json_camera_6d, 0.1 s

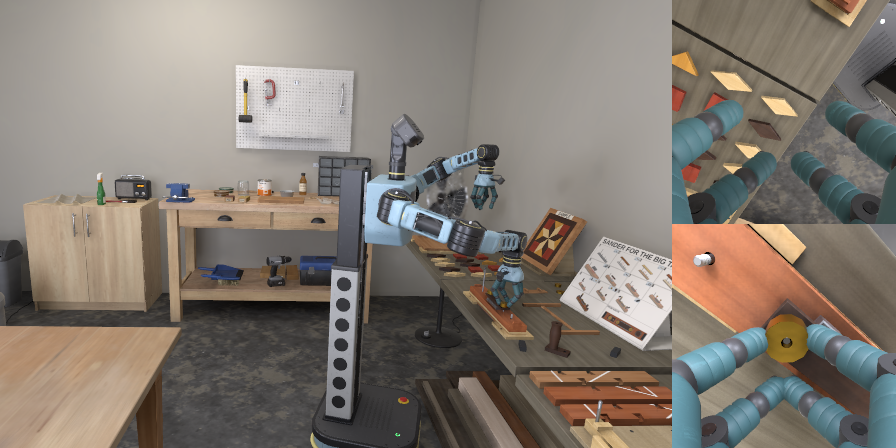R 601 272 1635, -3 98 21, -71 -17 68, 18, tips 17 -16 130, 19 19 130, -19 4 130, -19 -5 130. L 614 -77 1952, -4 98 21, -84 8 -54, 48, tips 19 32 131, 19 -32 131, -19 -13 131, -19 13 131. Base. Camera 660, 4 -98 -21
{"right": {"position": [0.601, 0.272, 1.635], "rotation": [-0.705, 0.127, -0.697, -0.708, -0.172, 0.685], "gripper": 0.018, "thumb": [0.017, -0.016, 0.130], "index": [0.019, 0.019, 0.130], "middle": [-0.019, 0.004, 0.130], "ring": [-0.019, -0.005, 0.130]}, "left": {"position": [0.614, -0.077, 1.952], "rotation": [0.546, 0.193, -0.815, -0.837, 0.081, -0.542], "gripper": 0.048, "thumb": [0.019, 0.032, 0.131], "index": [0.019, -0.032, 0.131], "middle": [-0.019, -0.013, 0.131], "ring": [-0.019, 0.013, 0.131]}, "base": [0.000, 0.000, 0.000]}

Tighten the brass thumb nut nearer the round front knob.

{"right": {"position": [0.602, 0.272, 1.634], "rotation": [-0.716, 0.124, -0.687, -0.697, -0.173, 0.696], "gripper": 0.003, "thumb": [0.018, 0.004, 0.121], "index": [0.018, -0.013, 0.112], "middle": [-0.019, -0.024, 0.109], "ring": [-0.019, 0.023, 0.110]}, "left": {"position": [0.614, -0.077, 1.952], "rotation": [0.547, 0.192, -0.815, -0.837, 0.080, -0.542], "gripper": 0.048, "thumb": [0.019, 0.032, 0.131], "index": [0.019, -0.032, 0.131], "middle": [-0.019, -0.013, 0.131], "ring": [-0.019, 0.013, 0.130]}, "base": [0.000, 0.000, 0.000]}
